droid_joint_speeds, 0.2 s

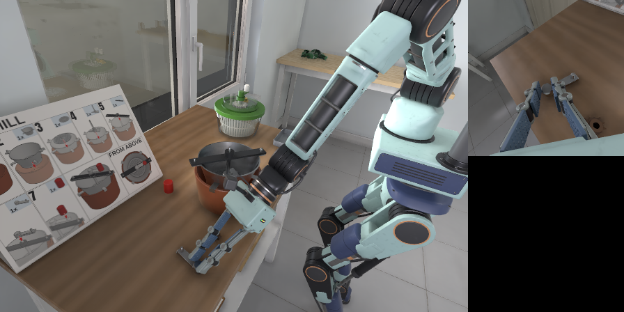R joints -71 55 -15 106 164 30 23, 375 579 34, 36 65 -67, 88 -48 0, 22. Torso joints 377. Base. Camera 176 896 547, 35 -76 -55, -88 -46 8

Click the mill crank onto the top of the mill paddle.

[-0.13, -0.12, -0.19, 0.08, -0.21, -0.02, 0.29, 1.00, 0.003, 0.000, 0.000, 0.00]
